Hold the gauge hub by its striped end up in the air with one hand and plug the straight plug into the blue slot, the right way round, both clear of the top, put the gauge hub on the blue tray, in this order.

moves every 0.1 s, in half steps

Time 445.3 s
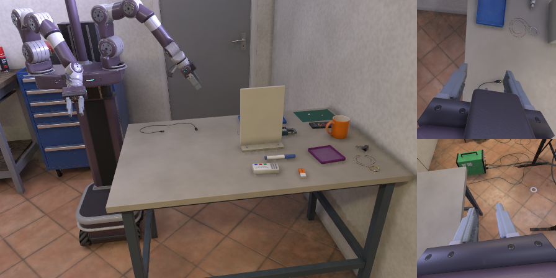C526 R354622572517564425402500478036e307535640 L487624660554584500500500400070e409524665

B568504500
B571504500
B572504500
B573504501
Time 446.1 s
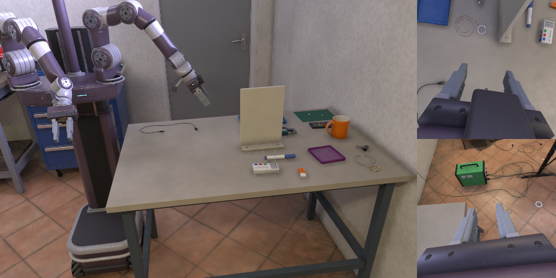C526 R366622507517565426402500478036e318535580 L498624596554584500500500400070e420524605

B566504500
B563504500
B558503500
B553503500
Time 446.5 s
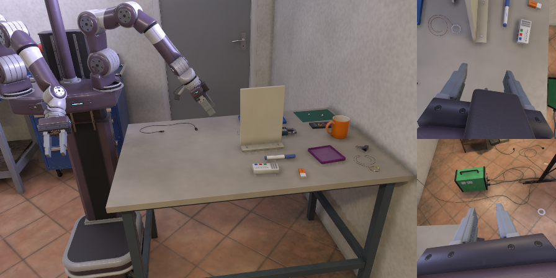C526 R371623480517565426402500478036e323535553 L503624569554584500500500400070e425524578

B548503501
B541502501
B535502500
B529502500
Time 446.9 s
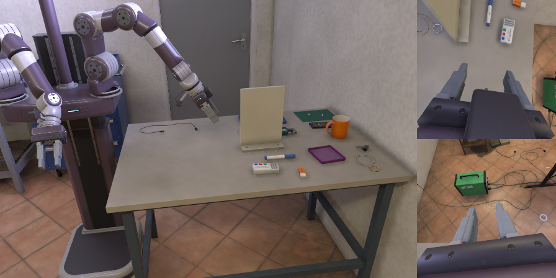C526 R374622462517565426403500478036e326535535 L506624551554584500500500400070e428524560

B522501500
B515500500
B508500500
hold
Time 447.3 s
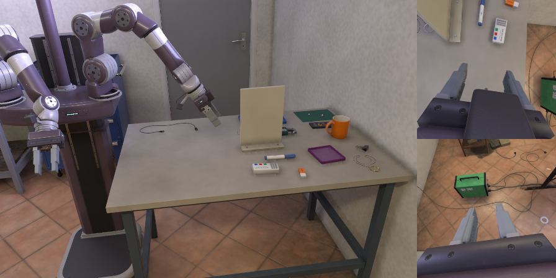C526 R375622456517565426403500478036e327535528 L508624544554584500500500400070e429524553

hold
B501500500
B503501500
B504501500
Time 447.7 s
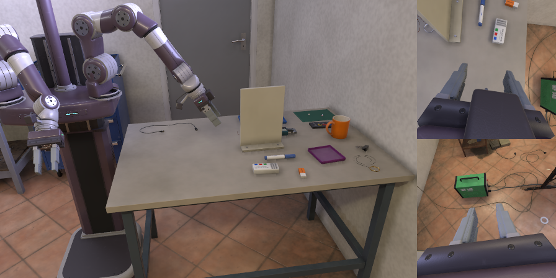C526 R375622456517564425403500478036e327535527 L508624544554584500500500400070e430524552

B505500500
B506500500
B506500500
B507500500
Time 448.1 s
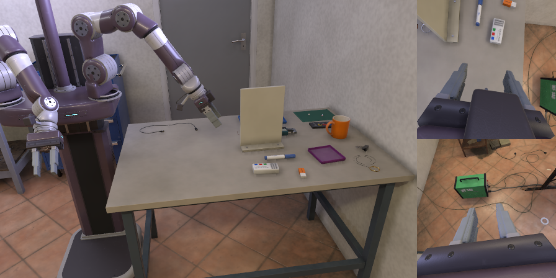C526 R375622453517564425403500478036e328535525 L508624541554584500500500400070e430524550

B508501500
B508501500
B509501500
B510500500
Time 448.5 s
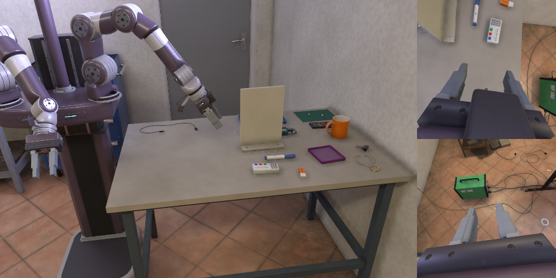C526 R376622449517564425403500478036e328535521 L509624538554584500500500400070e431524547

B510500500
B510501500
B510501500
B511500500
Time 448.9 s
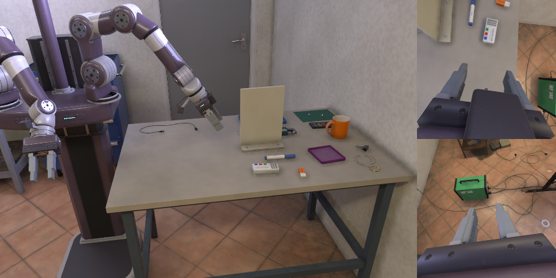C526 R377622445517564425403500478036e329535517 L510624533554584500500500400070e431524542

B511500500
B511501500
B511501500
B511501500
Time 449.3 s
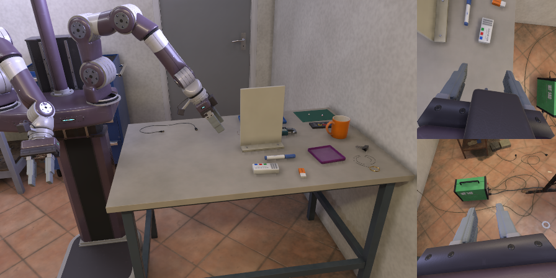C526 R378622441517564425403500478036e330535512 L510624529554584500500500400070e432524538

B510501500
B510500500
B510500500
B509501500
